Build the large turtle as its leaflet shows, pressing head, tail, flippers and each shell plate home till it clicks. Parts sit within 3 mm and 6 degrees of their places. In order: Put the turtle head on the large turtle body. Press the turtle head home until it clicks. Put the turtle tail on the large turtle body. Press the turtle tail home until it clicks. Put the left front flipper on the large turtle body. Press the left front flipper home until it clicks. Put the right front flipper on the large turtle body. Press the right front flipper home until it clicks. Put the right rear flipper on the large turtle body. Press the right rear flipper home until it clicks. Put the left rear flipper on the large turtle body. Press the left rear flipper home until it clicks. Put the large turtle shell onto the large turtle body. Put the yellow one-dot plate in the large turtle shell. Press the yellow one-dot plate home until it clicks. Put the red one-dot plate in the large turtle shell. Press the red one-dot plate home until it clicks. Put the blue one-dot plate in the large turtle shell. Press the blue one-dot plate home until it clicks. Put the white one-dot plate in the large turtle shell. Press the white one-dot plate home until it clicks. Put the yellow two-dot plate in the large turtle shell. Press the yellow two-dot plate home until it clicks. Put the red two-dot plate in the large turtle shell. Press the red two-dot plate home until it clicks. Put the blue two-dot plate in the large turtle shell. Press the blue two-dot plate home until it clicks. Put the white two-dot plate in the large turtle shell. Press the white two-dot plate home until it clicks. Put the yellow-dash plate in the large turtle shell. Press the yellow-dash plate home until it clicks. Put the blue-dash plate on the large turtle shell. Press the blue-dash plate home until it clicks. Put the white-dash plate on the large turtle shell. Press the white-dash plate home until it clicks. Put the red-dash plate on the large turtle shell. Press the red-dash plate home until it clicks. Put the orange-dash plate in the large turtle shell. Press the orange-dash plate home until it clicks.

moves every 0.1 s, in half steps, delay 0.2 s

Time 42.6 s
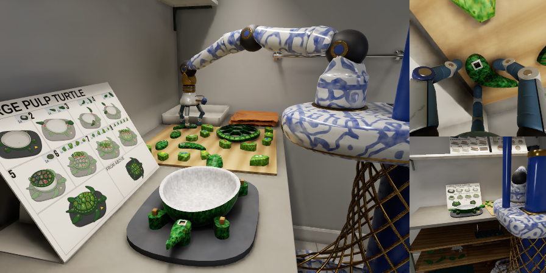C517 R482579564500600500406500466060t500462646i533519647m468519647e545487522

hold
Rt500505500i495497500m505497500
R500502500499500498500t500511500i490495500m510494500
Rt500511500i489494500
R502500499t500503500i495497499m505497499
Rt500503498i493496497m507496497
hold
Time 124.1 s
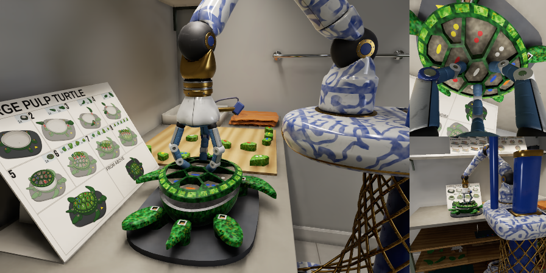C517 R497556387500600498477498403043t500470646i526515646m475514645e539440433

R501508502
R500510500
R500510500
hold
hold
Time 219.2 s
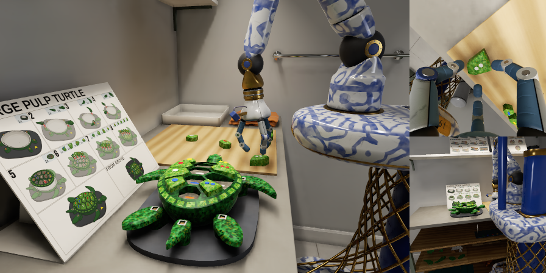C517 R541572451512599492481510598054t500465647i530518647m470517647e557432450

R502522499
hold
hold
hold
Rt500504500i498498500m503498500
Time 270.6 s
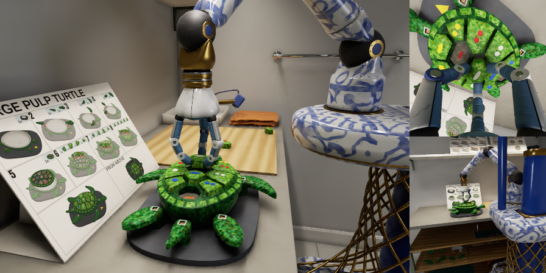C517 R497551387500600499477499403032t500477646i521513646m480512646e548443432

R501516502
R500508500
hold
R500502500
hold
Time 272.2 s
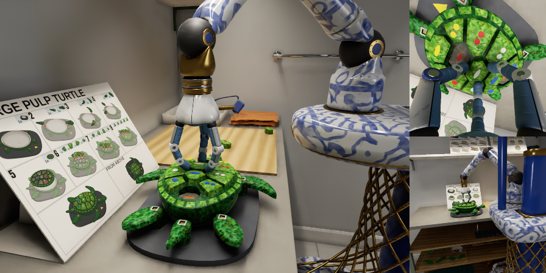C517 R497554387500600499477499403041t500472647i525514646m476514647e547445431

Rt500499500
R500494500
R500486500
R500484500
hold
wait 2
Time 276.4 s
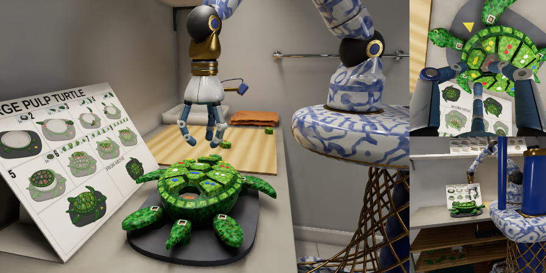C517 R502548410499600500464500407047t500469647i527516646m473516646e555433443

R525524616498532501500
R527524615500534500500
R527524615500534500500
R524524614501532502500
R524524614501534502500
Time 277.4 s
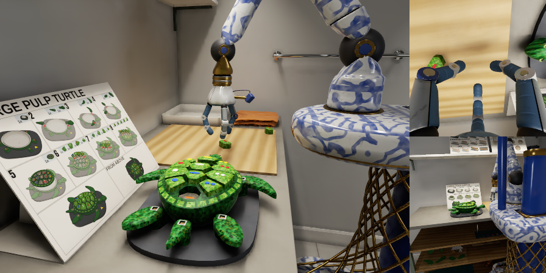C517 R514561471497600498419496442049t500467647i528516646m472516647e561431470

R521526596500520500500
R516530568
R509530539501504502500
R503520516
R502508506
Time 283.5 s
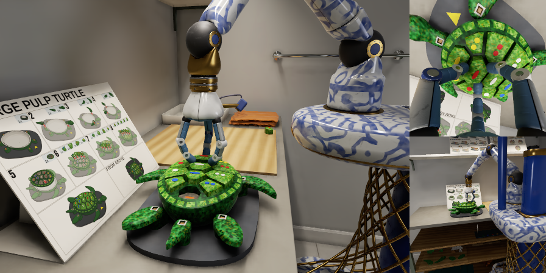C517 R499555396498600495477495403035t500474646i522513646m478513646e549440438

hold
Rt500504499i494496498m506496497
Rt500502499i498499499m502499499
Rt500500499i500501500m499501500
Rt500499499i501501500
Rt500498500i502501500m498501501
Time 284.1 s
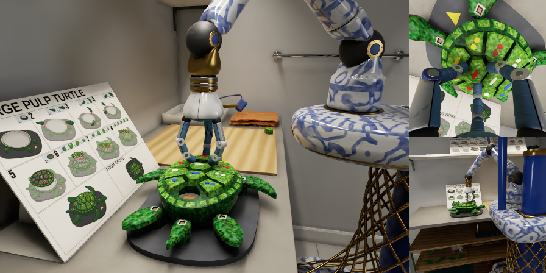C517 R499555396498600495477495403036t500473646i522512646m478512646e549440438

Rt500498500i502501500m498501500
R500498500
R500490500i502501500m497502500
R500484500
R500486500i501501500
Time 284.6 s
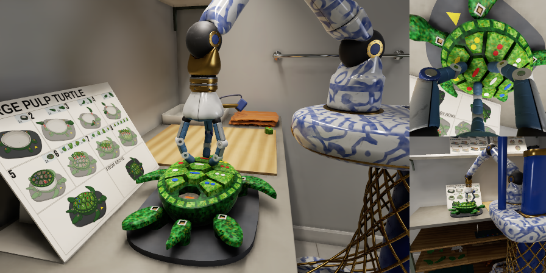C517 R499554396498600495477495403041t500471646i525514646m476514646e550440438

Rt500499500
hold
hold
R501490502t500503500i496498500m504498500
R501482502502500499500
R501486502m504498500
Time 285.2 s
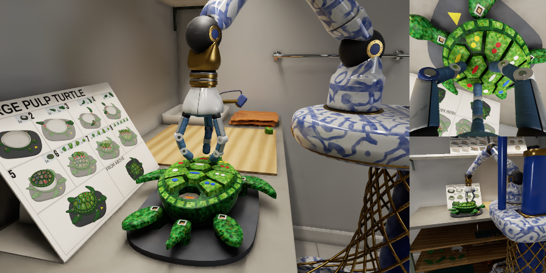C517 R499552396498600495477495403044t500470646i526515646m474515646e551439439

R501496502502500499500t500503500i496498500m504498500
R501502502504500499500t500503500i496498500m504498500
R501502502t500503500m504497500
R501502502504500499500t500503501i496498500m504497500
R499504503t500503501i496498500m504497500
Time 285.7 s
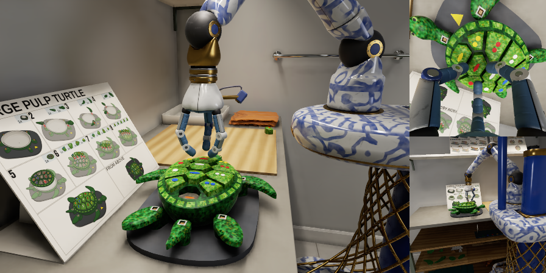C517 R499550396499600498477497403032t500475646i520512646m480512647e551438438

R499504503504500499500t500504500i496498500m504498500
Rt500505500i496498500m504498500
R501502502t500505500i496498500m504498500
Rt500505500i496497500m504498500
R500504500t500505500i496497500m504497500
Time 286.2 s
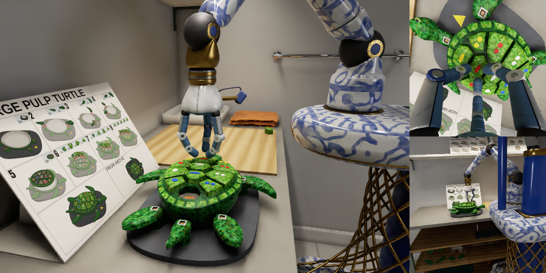C517 R499551397500600500477500403020t500480647i515509646m485509647e550439437

R500504500t500505500i496497500m504497500
Rt500505500i496498500m505497500
R501504502t500505500i496498500m505498500
R500512500t500505500i496498500m505498500
R500520500t500505500i496497500m505497500
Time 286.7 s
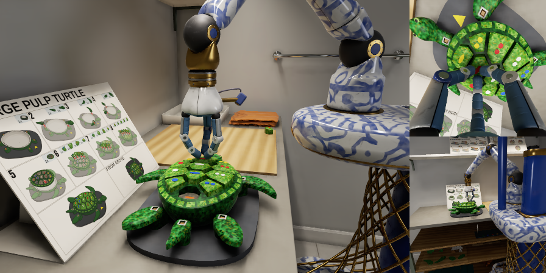C517 R499552397500600500477500403007t500488647i510506647m491505647e550440437

R502524499t500505500i496498500
R503530501t500502499i498500499m502499499
R503532501501500497500t500513493i486493491m514492491
R501528502t500522486i474486480m526485480
R502508499t500528481i468482472m532481471
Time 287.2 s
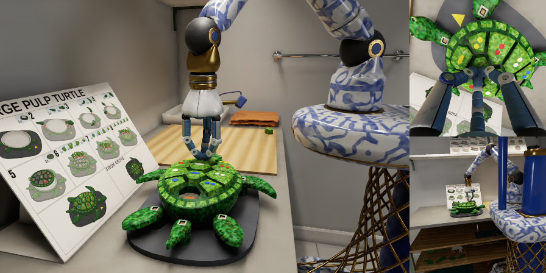C517 R499553397498600499477499403000t500491647i507503646m494503646e549440436

R502488499m531482472
R502486499
R500488500
hold
hold
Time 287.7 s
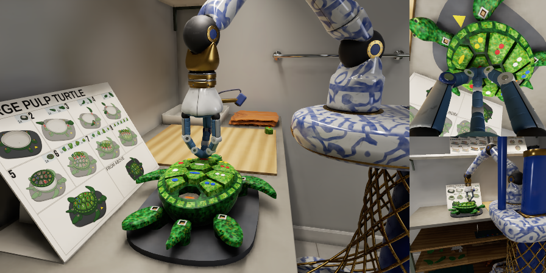C517 R500552397500600500477500403000t500493646i505502645m496502645e550440437

R504480507t500526482i470484473
R511464520500502500500t500515489i480490484m520489483
R523468545500506500500t500494498i502503497m497502497
R535484571500512500500t500482500i519512501m480512501
R547500592500518500500t500483500i521513502m478513502
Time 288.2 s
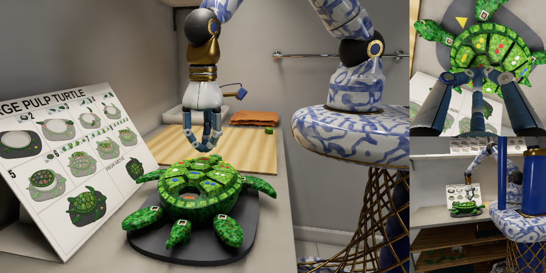C517 R501547400500600500476500403000t500493646i506502645m495502645e554435440

R555510604500522500500t500481502
R557516610500526500500
R557516610501530502500t500494501m497502500
R557516612501532502500i501501500
R557516610500532500500
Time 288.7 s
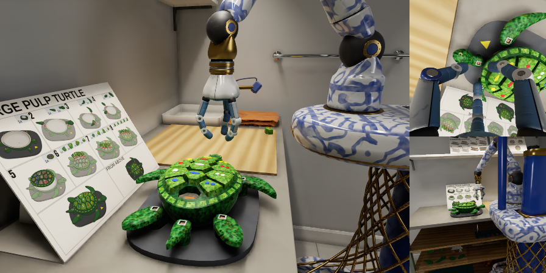C517 R513549425498600500458499409044t500470647i526515647m474515647e565426451

R557516610500532500500
R557516610501534502500
R558516609499536503500
R557516610499536503500
R557518612500536500500
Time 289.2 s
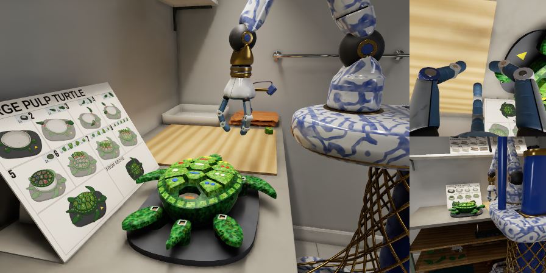C517 R527553454496600500433497426045t500469647i527515647m474515646e574421461

R557516610500536500500
R557516610498536501500
R557516610499536503500
R557518610501536502500
R556518608501534502500
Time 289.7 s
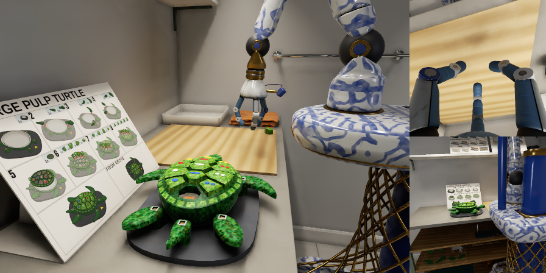C517 R542557483494600499413494451045t500469647i527515647m474515646e580422475

R554516609498532501500
R557516610498530501500
R555518612501530502500
R554518609501528502500
R553518605500524500500
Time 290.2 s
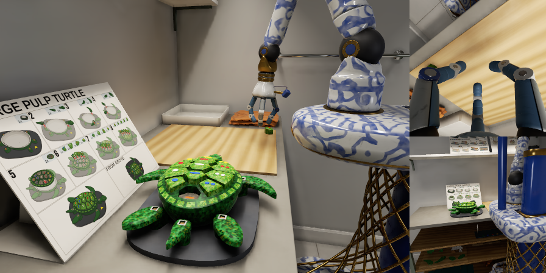C517 R556562512492600499403492479045t500469647i527515647m474515646e588426492

R547520594500518500500
R534526567500512500500
R522530541
R509520516
hold
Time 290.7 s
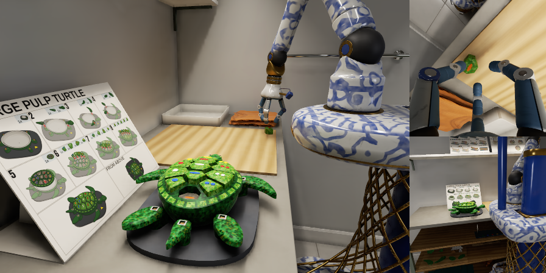C517 R568568535491600499400491496045t500469647i527515647m474515646e594434506

hold
hold
R499514503
R499528503
R501532502
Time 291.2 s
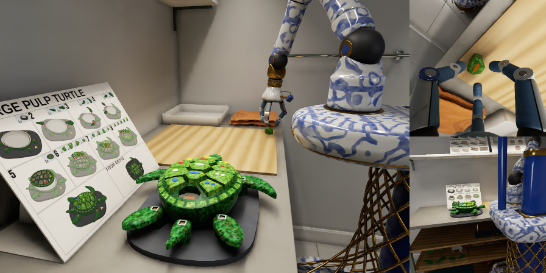C517 R568570537491600500400491496045t500469647i527515647m474515646e594435507

R500528500
R500516500
R500506500
hold
hold
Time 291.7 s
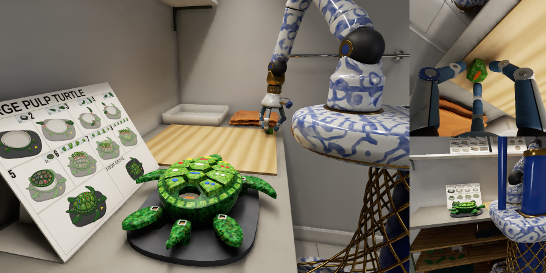C517 R568576537492600499400492496045t500469647i527515647m474515646e592439511

Rt500503500i498499500m502499500
Rt500509500i493496500m507496500
Rt500502500i498499500m502499500
Rt500505498i493496498m506497498
Rt500504500i497498500m503499500
Ri496498500m504498500
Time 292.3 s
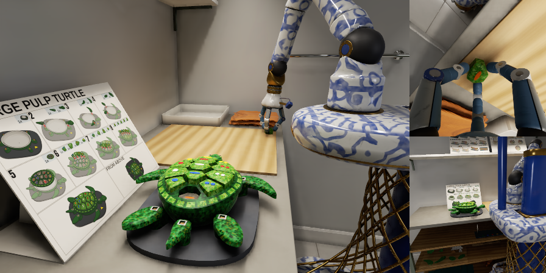C517 R568576537492600500400492496036t500474647i522513646m478513646e592439511

Rt500499500i499500500m501500500
Rt500502498i495497497m505497497
R499496498t500505497i492495496m507495496
R496476495i493496497m506496497
R492456482500502500500t500507498i493496498m507496498
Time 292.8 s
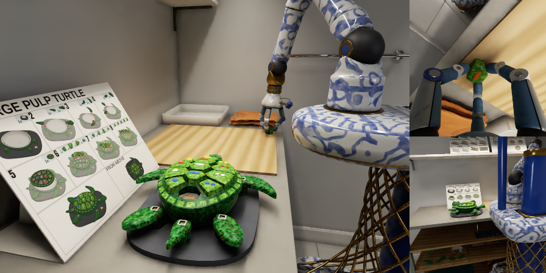C517 R568576537492600500400492496031t500475646i520511646m480512645e592439511

R479450454500510500500
R465456425500518500500t500506498
R453468402499524498500i493496497
R449476388497528499500
R446480385497532499500
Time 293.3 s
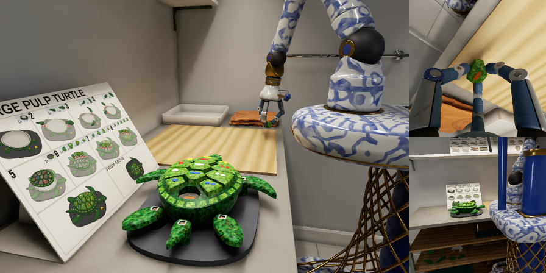C517 R562566522492600501401492507031t500476646i520512646m480512646e588429496

R446482385497534497500
R445482383497536497500
R445482383499538498500
R445482383499540498500
R445482381497540499500
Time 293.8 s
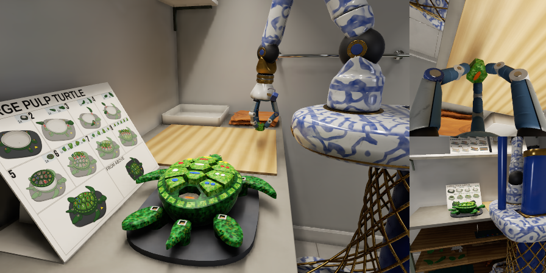C517 R548561492494600502408493538031t500476646i520512646m480512646e576423472

R445482383498542501500
R445482383500544500500
R443482382500544500500
R443482382499544498500
R445482381500544500500
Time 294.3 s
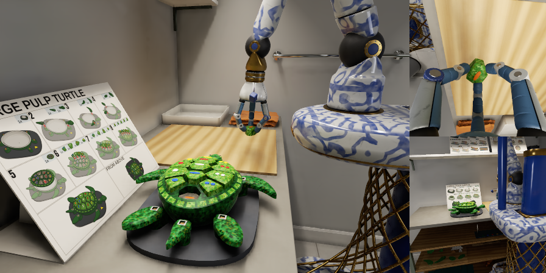C517 R536557465496600504426494567031t500476646i520512646m480512646e573421452

R445482381500544500500
R445482381500544500500
R445482381500544500500
R445482383501544502500
R446482385501542502500
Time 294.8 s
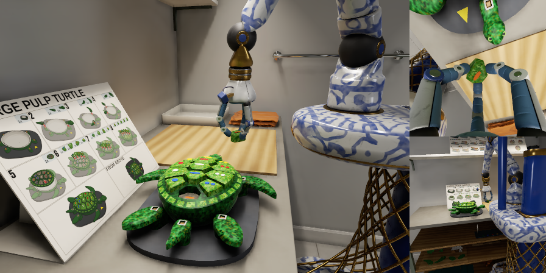C517 R520551430499600506461494592031t500476646i520512646m480512646e573426426

R443482384501542502500
R443484384501540502500e492544429
R443482382501538502500e489550432
R445482381501536502500e484556438
R445484383499532503500e480562444
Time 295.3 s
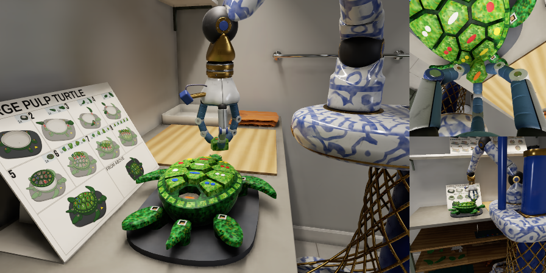C517 R506547400501600507496493600031t500476646i520512646m480512646e571437408

R447486387499530503500e474566452
R450496398501526502500
R458510417501520502500
R473528448498512501500i494495497m506495497
R486538475
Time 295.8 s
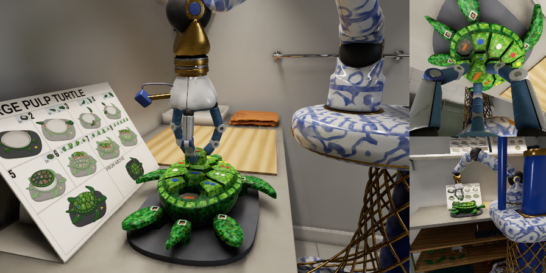C517 R494545372502600508521491597031t500476646i520512646m480512646e564455395

R494528496
R498512501
hold
hold
R502510499499498503500
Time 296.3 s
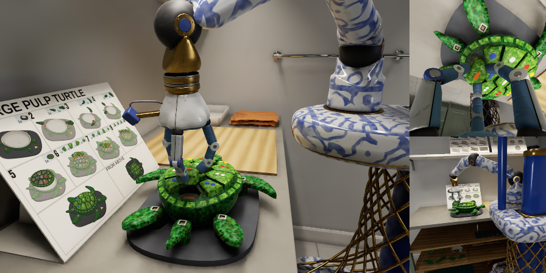C517 R493550369502600507523492597031t500476646i520511646m480511646e561460394

R503518497497498503500
R503520497497498503500
R500518500
R501516502
R501510504
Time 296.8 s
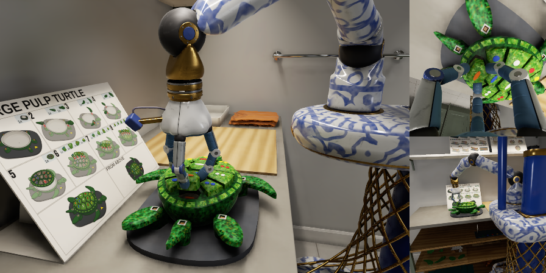C517 R493554368500600506522495597031t500476646i520511646m480511646e562460394

R501504504
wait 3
R501500502
R501502502500502500500
hold
hold
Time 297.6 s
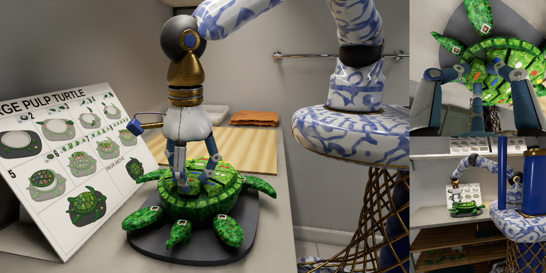C517 R493556369500600506522495597031t500476646i520511646m480511646e562460393

hold
Rt500503499i497498499m503498499
Rt500501500i499500500m501500500
Rt500499500i501500500m499500500
Rt500498500i501501500m499501500
Rt500498500i502501500m498501500
Rt500498500
Ri502501500
Ri502501500
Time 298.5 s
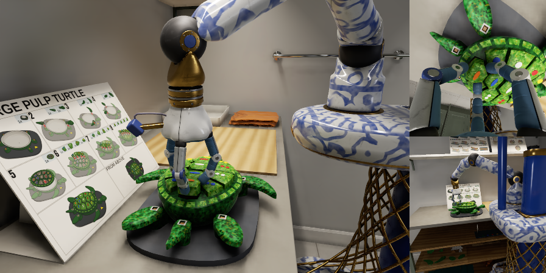C517 R493556369500600506523495597036t500473647i522512646m478512646e562460393

R500494500i502501500
R500486500i502501500
R500484500i502501500m499501500
Rm498501500
hold
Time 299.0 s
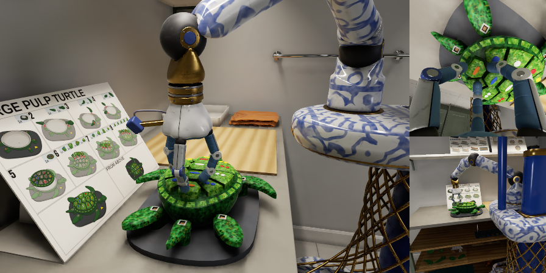C517 R493554369500600505523495597038t500472647i524513646m477513646e562459394

Rm499501500
hold
R500496500t500505500i497498500m504498500
R500490500498500501500
R502490499496500499500t500505500
R502494499496500499500t500505500i497498500m504498500
R500500500496500501500t500505500i497498500m504498500
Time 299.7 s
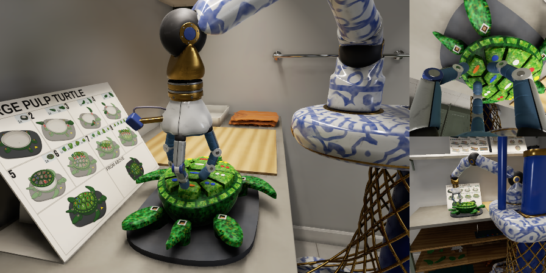C517 R493553369500600505523496597034t500476647i522512646m479512646e562458394

R499502498496500501500t500505500i497499500
R499504498496500499500t500505500i497499500m504498500
R500504500t500505500i497499500m504498500
R500502500498500501500t500505500i497498500m504498500
R502502499498500501500t500505500i497498500m504498500
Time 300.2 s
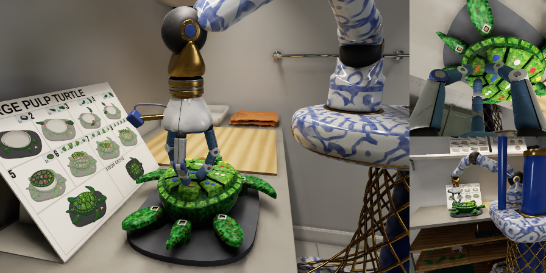C517 R493553368500600501523499597022t500483647i519511646m483510646e562457395

R502502499t500505500i497498500m504498500
R500502500t500505500i497498500m504498500
R500502500t500505500i497498500m504497500
R500504500t500505500i497498500m504497500
R501508502t500505500i496498500m504497500
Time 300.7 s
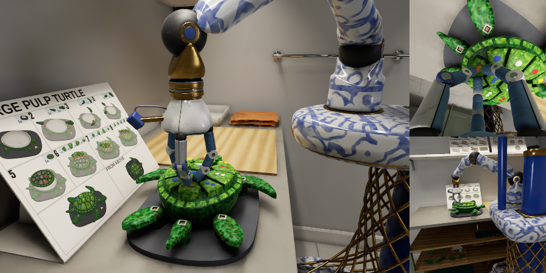C517 R493554368500600500523500597010t500491647i514508646m489507647e562457395

R501516502t500503500m504498500
R500522500i496498501m505497500
R500528500i496498500m504497500
R500532500i496498500
Ri495498500
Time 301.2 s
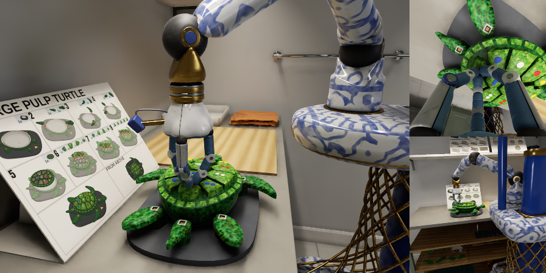C517 R493555368500600500523500597002t500494648i511506647m493505647e561458395

R499520498i495498500
R499498498
R501490497i494498500
R502490499t500504498i496498498m504499498
R501492502t500505497i495497497m506497496
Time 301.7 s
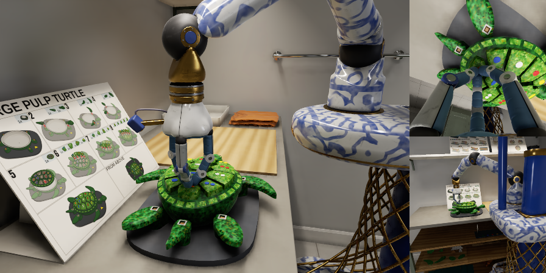C517 R493555368500600500523500597000t500493648i508504648m493504648e562457395

Rm506497497
Rt500505497i494497497m506497497
R500492500t500498500i500501500m500501500
R500480500t500468507i525515506m474515506
R501474502t500438504i549529505m447531504
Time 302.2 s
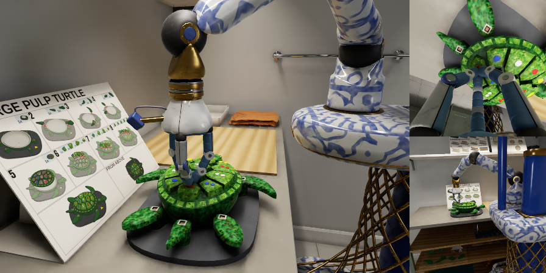C517 R493554368500600500523500597000t500494647i507504647m493504648e562457395

R499474504t500432499i555532501m442533500
R501476508t500452493i545526493m455526493
R499476509t500477493i525514492m477513492
R498476513
R497478516m496502498
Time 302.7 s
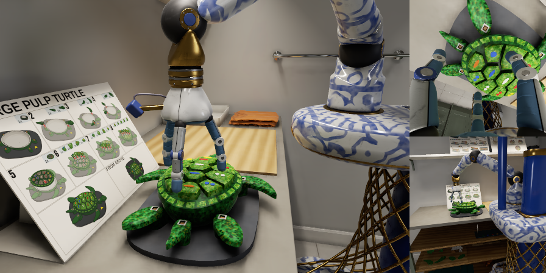C517 R493547369500600500523500597135t500422649i563537650m435538650e563453397

R496478520
R495478525
R496480527
R495480529
R495480531
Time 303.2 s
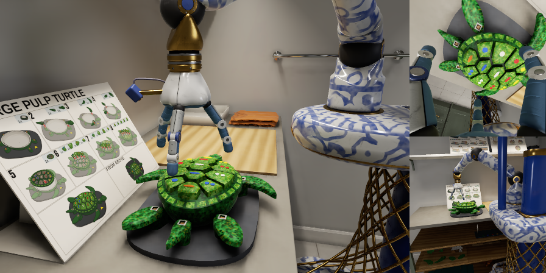C517 R492542374500600500523500597142t500417647i571541646m429541646e563449400

R495480535
R494482533
R495484531
R497490522
R499494511
